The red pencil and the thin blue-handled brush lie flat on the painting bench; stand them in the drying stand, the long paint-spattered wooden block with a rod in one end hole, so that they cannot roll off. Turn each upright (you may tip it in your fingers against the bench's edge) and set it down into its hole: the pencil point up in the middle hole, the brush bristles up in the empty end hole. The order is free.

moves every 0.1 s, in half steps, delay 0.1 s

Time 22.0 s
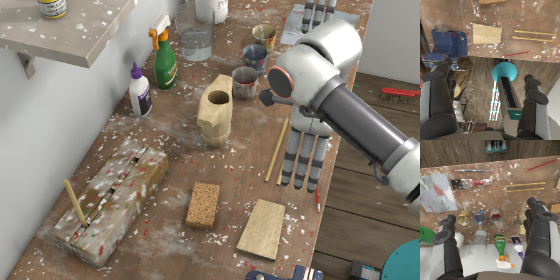C550 R561673493500600500467500406126t500425645i523574647m500574647r477574647e636630525 L540675391500600500533500594126t500576645i523426647m500426647r477426647e585633323

hold
R500496500 L500496500
R500486500e500486500 L500486500e500486500
R500472500e500470500 L500472500e500470500
R500458500e500460500 L500458500e500460500
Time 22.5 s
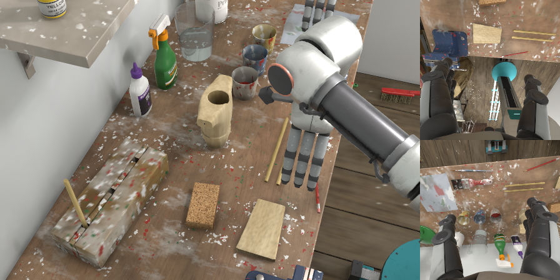C550 R561669493500600500467500406126t500425645i523574647m500574647r477574647e636627525 L540671391500600500533500594126t500576645i523426647m500426647r477426647e586630323

R502448499e501456497 L502450499e501456502
R500450500e501456497 L500450500e501456502
R500458500e500458500 L500456500e500458500
R500458500e500458500 L500458500e500458500
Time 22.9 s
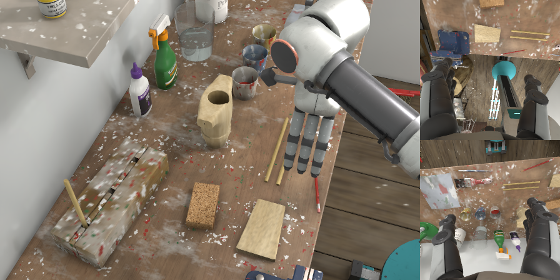C550 R561659493500600500467500406126t500425645i523574647m500574647r477574647e636617525 L540661391500600500533500594126t500576645i523426647m500426647r477426647e586620323

R500458500e500458500 L500460500e500458500
R500460500e500460500 L500460500e500460500
R500462500e500462500 L500462500e500462500
R500462500e500462500 L500462500e500462500
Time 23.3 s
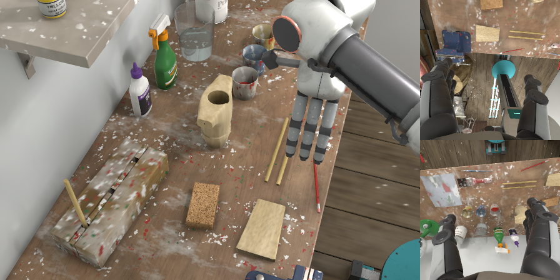C550 R561650493500600500467500406126t500425645i523574647m500574647r477574647e636609524 L540652391500600500533500594126t500576645i523426647m500426647r477426647e586611323

R500464500e500460500 L500462500e500462500
R500464500e500460500 L500462500e500460500
R500466500e499462503 L500466500e499462498
R500474500e499466505 L500476500e498466497
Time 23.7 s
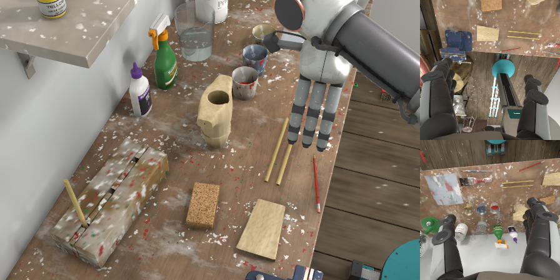C550 R561642493500600500467500406126t500425645i523574647m500574647r477574647e636600525 L540644391500600500533500594126t500576645i523426647m500426647r477426647e586603323

R500488500 L500488500
hold
hold
hold
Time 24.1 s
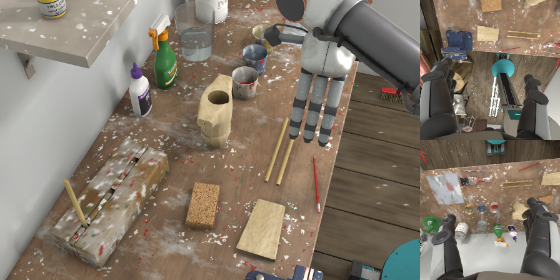C550 R561640493500600500467500406126t500425645i523574647m500574647r477574647e636598525 L540642391500600500533500594126t500576645i523426647m500426647r477426647e586601323

L500500500
hold
Li500496498r500496498
Li500487494r500487494
Li500481490r500481490
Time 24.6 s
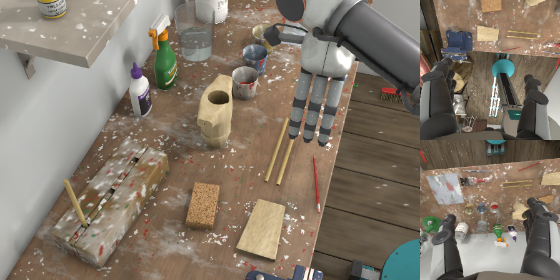C550 R561640493500600500467500406126t500425645i523574647m500574647r477574647e636598525 L540642391500600500533500594126t500576645i523424646m500426647r477424646e585601323

Li500477486r500477486
Li500483488r500483488
hold
hold
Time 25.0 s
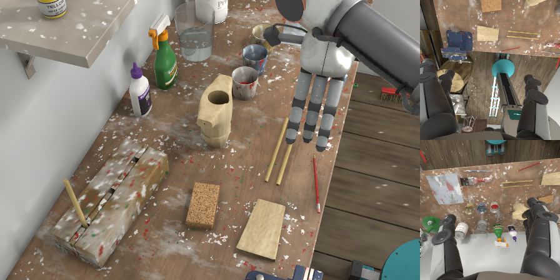C550 R561640493500600500467500406126t500425645i523574647m500574647r477574647e636598525 L540642391500600500533500594126t500576645i523400631m500426647r477400631e585601323

hold
R507500524 L506512522497510499500t500498500m500502500
R517500548 L513526546493522500500t500492500m500508500
R527500575 L521540569488534500500t500488500m500512500
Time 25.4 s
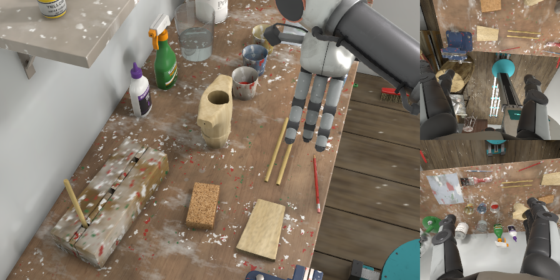C550 R562640496500600500467500406126t500425645i523574647m500574647r477574647e639598529 L541644393500600499538501592126t500574645i523398630m500428647r477398630e584601327

R532500595 L528552586487544498500t500489500m500511500
R534500599 L534558587491550496500t500491500m500511500e474502569
R533500594 L535560582492550495500t500493500m500511500e478504567
R530498580 L537562576495546496500t500494500m500511500e475512564
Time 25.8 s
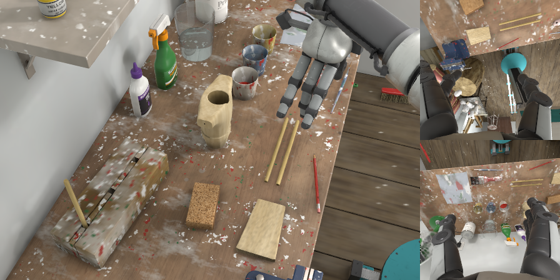C550 R569640516500600500467499406126t500425645i523574647m500574647r477574647e648600540 L547656411500599490567508574101t500561646i523398630m500442647r477398630e578601341

R523500565 L536566574498544497500t500494499m500511499e475518564
R517500548 L534566575499544498500t500493499m500511496
R512500535 L533566578501542497500t500492499m500512490
R507500519 L530566577501538497500t500492500m500513485
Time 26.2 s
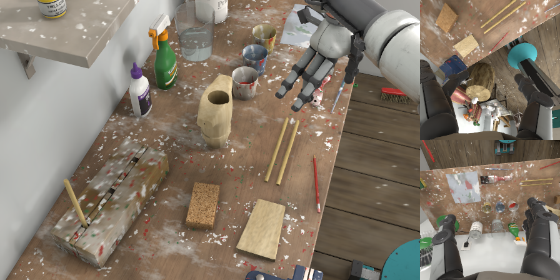C550 R574640529500600500467500406126t500425645i523574647m500574647r477574647e653602546 L555670428498599487588508547079t500554645i523398630m500457644r477398630e573606356

R502500508 L528568577502536499500t500491498m500512488
L526568578504534500500t500491495m500511494e488528570
L526566578505532501500t500490491m500510498
L524566579504530502500t500491488m500511499
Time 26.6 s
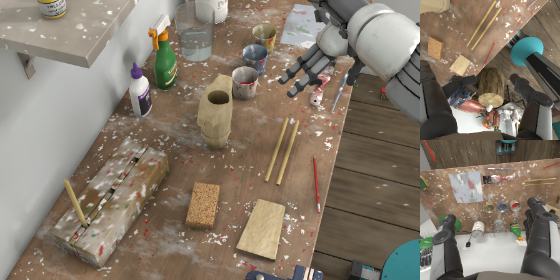C550 R574640531500600500467500406126t500425645i523574647m500574647r477574647e654602546 L561685445496599489597506522053t500544642i523398630m500473631r477398630e570612372

L522566580505528504500t500488488m500506499
L524566579505526504500t500490492m500505500
L526566578505524504500t500492496m500503500
L529566578505524504500t500494499e511538573
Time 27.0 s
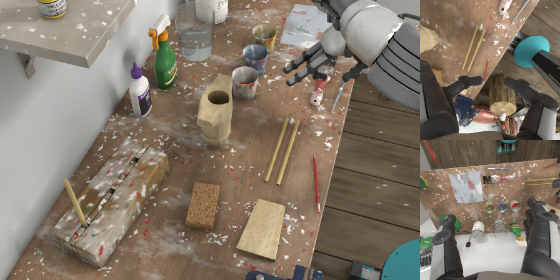C550 R574640531500600500467500406126t500425645i523574647m500574647r477574647e654602546 L566700463492599492600508501031t500530629i523398630m500481631r477398630e570622389

L530566577508524505500t500495501e516538572
L533564578508522505500t500493501e519540570
L535562577506520506500
L538560575506520506500t500495500
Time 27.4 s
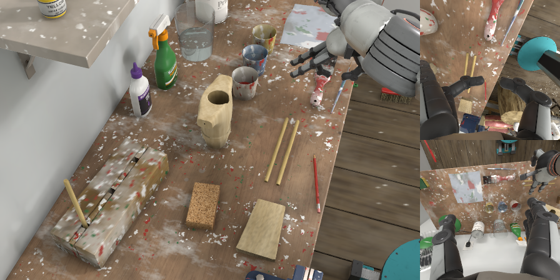C550 R574640531500600500467500406126t500425645i523574647m500574647r477574647e654602546 L574714480488599497598511483023t500524629i523398630m500483630r477398630e575631405

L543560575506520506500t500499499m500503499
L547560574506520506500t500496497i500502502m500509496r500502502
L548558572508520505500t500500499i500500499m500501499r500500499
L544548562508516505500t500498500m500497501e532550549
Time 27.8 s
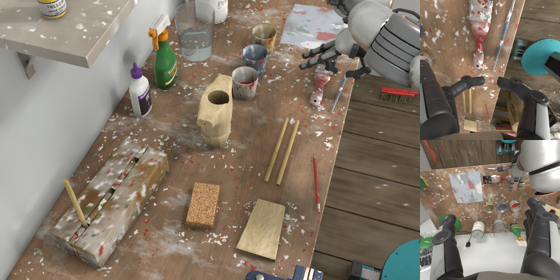C550 R574640531500600500467500406126t500425645i523574647m500574647r477574647e654602546 L584727496485599503594515468015t500520628i523398630m500487628r477398630e582642419

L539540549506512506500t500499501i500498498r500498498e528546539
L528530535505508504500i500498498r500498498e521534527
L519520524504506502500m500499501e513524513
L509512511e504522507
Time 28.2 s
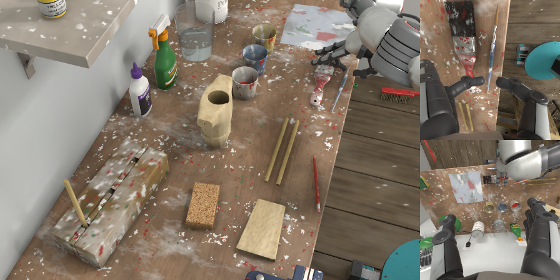C550 R574640531500600500467500406126t500425645i523574647m500574647r477574647e654602546 L591735506483598507590518461018t500519629i523401632m500483630r477401632e587650426

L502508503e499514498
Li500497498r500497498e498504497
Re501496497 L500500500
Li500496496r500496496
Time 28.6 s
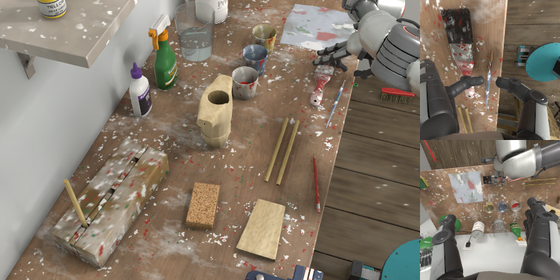C550 R574640530500600500467500406126t500425645i523574647m500574647r477574647e654602545 L592737507483598508590519460018t500519629i523401632m500483631r477401632e587652426

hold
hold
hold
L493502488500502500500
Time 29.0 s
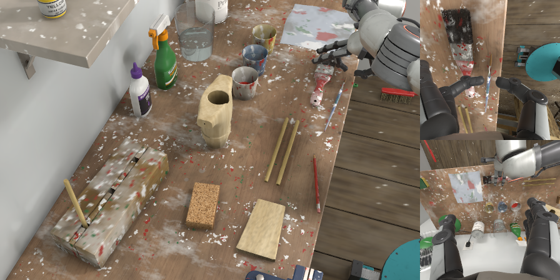C550 R574640530500600500467500406126t500425645i523574647m500574647r477574647e654601546 L592737507483598508590519460018t500519629i523398629m500483631r477398629e587652426

L485506472
L479508454
L474510446
L478510455500502500500
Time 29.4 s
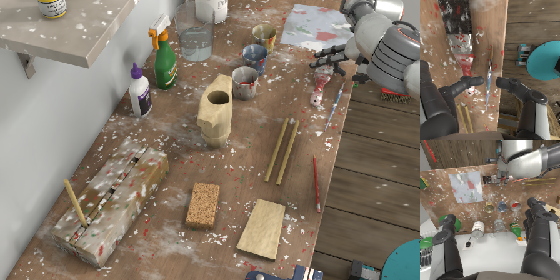C550 R574640531500600500467500406126t500425645i523574647m500574647r477574647e654601546 L589738500482598508589519460018t500519629i523397629m500483631r477397629e581650419

L487508471
L492504484
hold
L499500498
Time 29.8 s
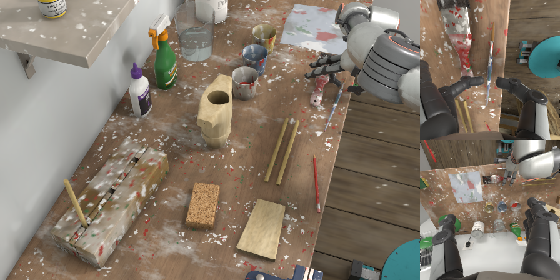C550 R574640531500600500467500406126t500425645i523574647m500574647r477574647e654601546 L586739494483598509589519459018t500519629i523397629m500483631r477397629e578649415

hold
hold
hold
L498520501
L495538503498500501500
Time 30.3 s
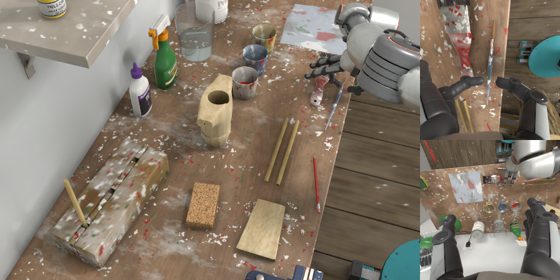C550 R574640530500600500467500406126t500425645i523574647m500574647r477574647e654601546 L586741494483598508589519459018t500519629i523397629m500483631r477397629e578650416

L493540504
L493534504
L497528502
L497518499
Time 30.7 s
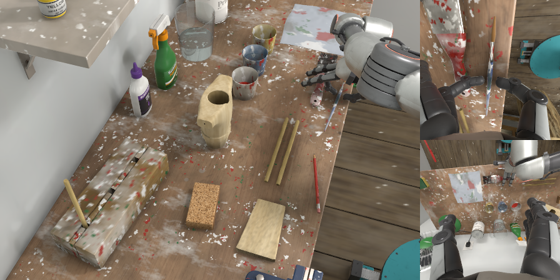C550 R574640531500600500467500406126t500425645i523574647m500574647r477574647e654601546 L584749495482598507589519459018t500519629i523397629m500483631r477397629e579656417

L497508499
hold
hold
Lt500499502m500503500
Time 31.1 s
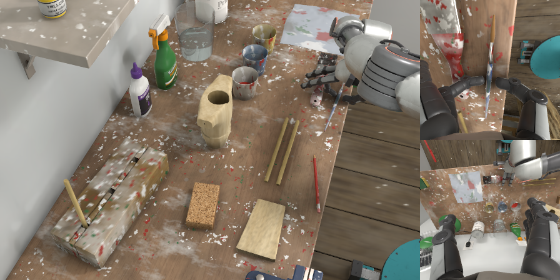C550 R575640530500600500467500406126t500425645i523574647m500574647r477574647e654601546 L584749495482598508589519459017t500518628i523397629m500483631r477397629e579656417

Lt500497501m500505500
L498504501t500497501m500505500
Lt500497501m500505500
Lt500497501m500505500
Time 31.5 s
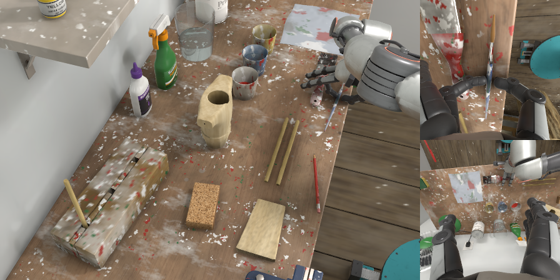C550 R574640530500600500467500406126t500425645i523574647m500574647r477574647e654601546 L585749495482598508589519459009t500515628i523397629m500488631r477397629e579657417

Lm500505500
Lt500497501m500505500
Lt500502501m500501499
Lt500500499i500503502m500504497r500503502
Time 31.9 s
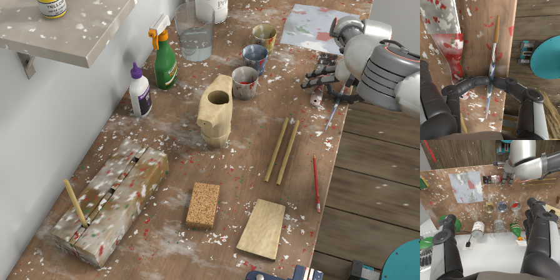C550 R574640530500600500467500406126t500425645i523574647m500574647r477574647e654601546 L585749495482598508589519459004t500513628i523397629m500491631r477397629e579657417

Lt500499499i500505505m500505496r500505505
L497500499i500506505m500505497r500506505
L497494499t500498500i500506505r500506505
L498486501i500506505r500506505
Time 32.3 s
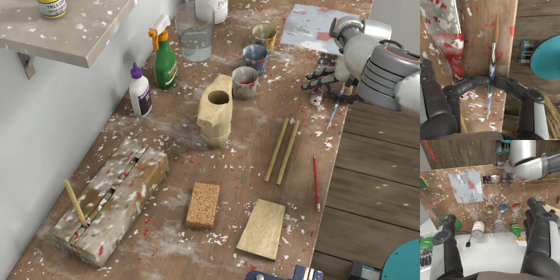C550 R574640531500600500467500406126t500425645i523574647m500574647r477574647e654601546 L584749495482598508589519459003t500513628i523404634m500492630r477404634e579656417

L500482500t500497499i500507505r500507505
L502480499i500507505m500504499r500507505
L500474500i500504503r500504503
L500466500i500504502r500504502
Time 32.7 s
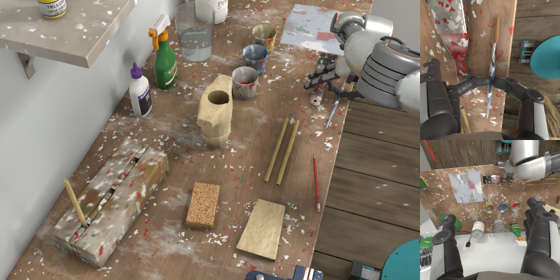C550 R574640531500600500467500406126t500425645i523574647m500574647r477574647e654601546 L584744495482598508589519459003t500513628i523410639m500492630r477410639e579653417

L500466500t500497499i500501501m500505498r500501501
L500472500
L500484500i500501500r500501500
Li500498499r500498499
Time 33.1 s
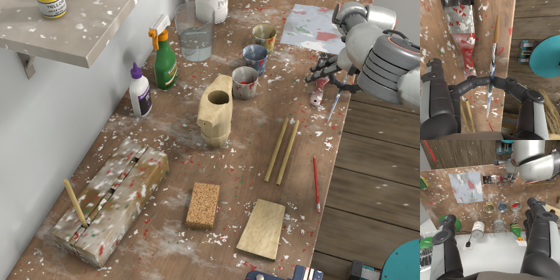C550 R574640530500600500467500406126t500425645i523574647m500574647r477574647e654601546 L584738495482598508589519459003t500513629i523412640m500493631r477412640e578650416

hold
L500500500i500501500r500501500
L497496499t500496498i500501500r500501500
L483482499504498500500i500501501r500501501
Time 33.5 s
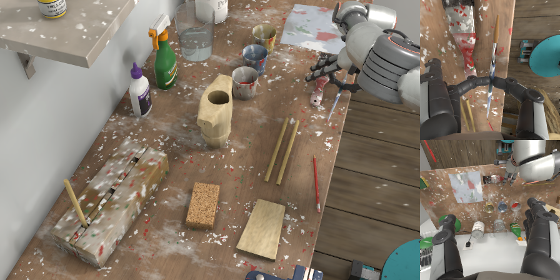C550 R574640531500600500467500406126t500425645i523574647m500574647r477574647e654601546 L584738495482598508589519459003t500513629i523412640m500493631r477412640e578649416

L465466496508496502500i500504502r500504502
L441448491514494503500i500503502r500503502
L426436489516492504500i500501500r500501500
L421432485519492505500i500501500r500501500
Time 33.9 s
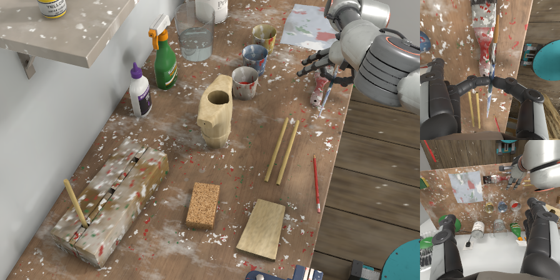C550 R574640531500600500467500406126t500425645i523574647m500574647r477574647e654601546 L572728494479597516590525465003t500513629i523414642m500492631r477414642e573643407

L420432483519492505500
L420432483520492506500i500503501r500503501
L420434480519492508500
L421434478520492509500
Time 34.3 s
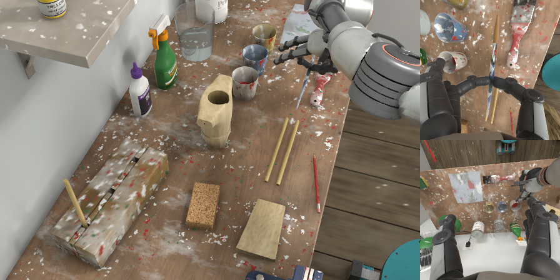C550 R574640531500600500467500406126t500425645i523574647m500574647r477574647e654601546 L555712490474592529591534474003t500513629i523417642m500492631r477417642e567637393

L420434476520492509500
L421434473521492508500
L420436471521492508500
L420440469522492510500
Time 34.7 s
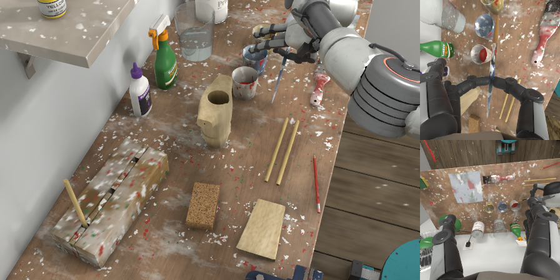C550 R574640531500600500467500406126t500425645i523574647m500574647r477574647e654601546 L537698484466585541589543486003t500513629i523417642m500492631r477417642e564633380

L419440467522494510500
L418442465522494510500
L417448463524492509500
L416452462527492510500e494504443
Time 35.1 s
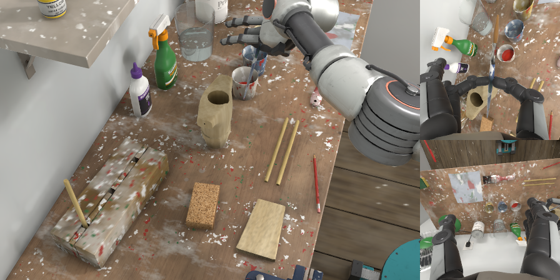C550 R574640531500600500467500406126t500425645i523574647m500574647r477574647e654601546 L519685477458574552587550499003t500513629i523417642m500492631r477417642e562633366

L412458459527492510500
L409466457530490507500
L406478456535490507500
L404490457539488507500
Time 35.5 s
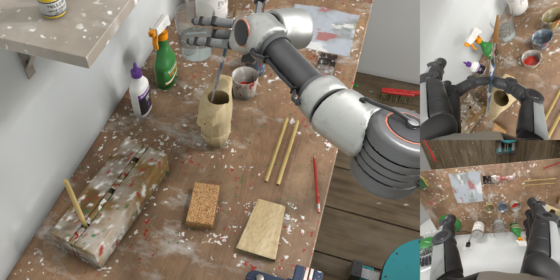C550 R574640531500600500467500406126t500425645i523574647m500574647r477574647e654601546 L499677468450558564583553516003t500513629i523417642m500492631r477417642e560638355

L404504457544486504500
L408514455548482502500
L413524452550480498500
L419530446552476497500
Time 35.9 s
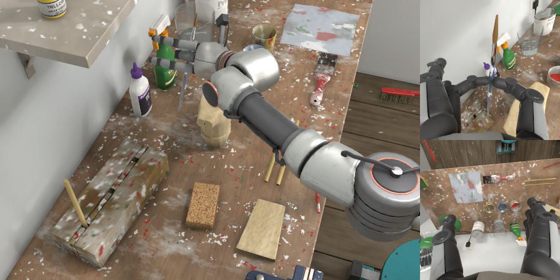C550 R574640531500600500467500406126t500425645i523574647m500574647r477574647e654601546 L479678459441535573579543543002t500513629i523417642m500492631r477417642e559655347

L423534439552472497500
L431534432549470496500
L438534428546470495500e517600490
L447530432542474496500e517580494
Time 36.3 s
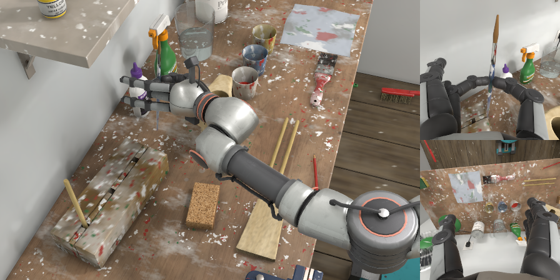C550 R574640530500600500467500406126t500425645i523574647m500574647r477574647e654601546 L463684444427512567568520570002t500513629i523417642m500492631r477417642e562674344

L457530437532476495500e510544494
L469518456522482498500e508522498
L476518468515486498500e507518500
L489510486509492499500e504512502
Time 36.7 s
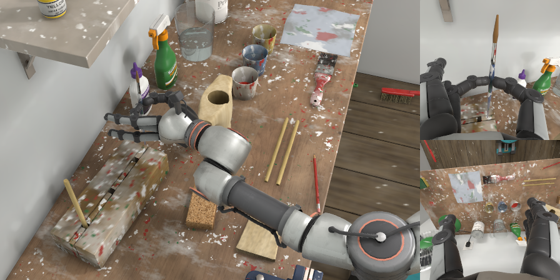C550 R574640530500600500467500406126t500425645i523574647m500574647r477574647e654601546 L456689433419502558558504581002t500513629i523417642m500492631r477417642e564680343

L495506496e502508503
hold
hold
hold
L487508498t500496497i500501501m500504498
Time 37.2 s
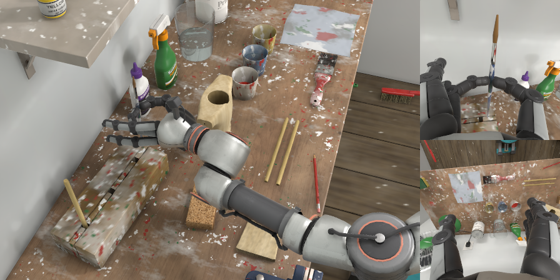C550 R574640531500600500467500406126t500425645i523574647m500574647r477574647e654601546 L455689433418502557557503582002t500513629i523417642m500492631r477417642e564681343

L476516496
L474520495
L478518495
L482516494
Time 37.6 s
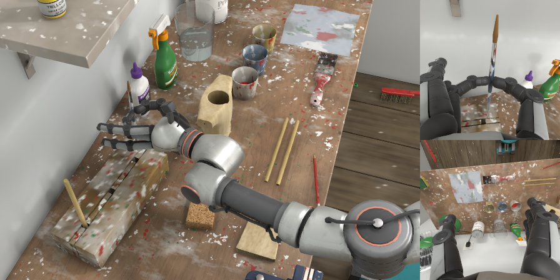C550 R574640531500600500467500406126t500425645i523574647m500574647r477574647e654601546 L451693432418501557557503582002t500513628i523418643m500492631r477417642e561674347

L488516496
L493516497
L496514498
L497516499
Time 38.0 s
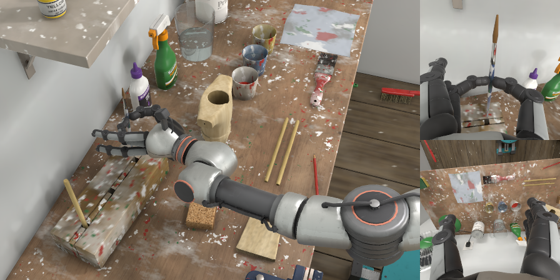C550 R574640530500600500467500406126t500425645i523574647m500574647r477574647e654601546 L449696431418501557557503582002t500513628i523418643m500492631r477417642e561672350

L500518500
L501522502
L500528500
L500534500
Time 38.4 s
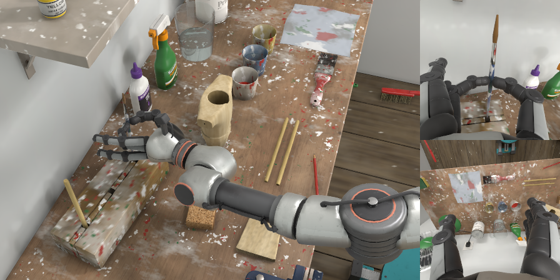C550 R574640531500600500467500406126t500425645i523574647m500574647r477574647e654601546 L449701431418501557557503582002t500513628i523418643m500492631r477417642e561674352

L500536500
L500534500
L500530500
L500522500
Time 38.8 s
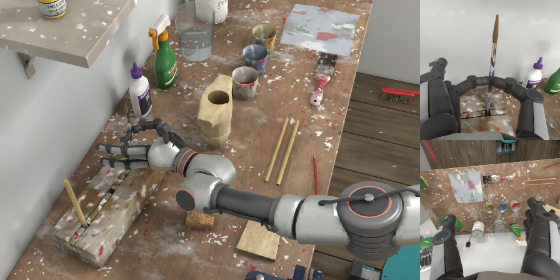C550 R574640531500600500467500406126t500425645i523574647m500574647r477574647e654601546 L449708431418501557557503582002t500513628i523418643m500492631r477417642e561678355

L500516500
L500508500
hold
hold
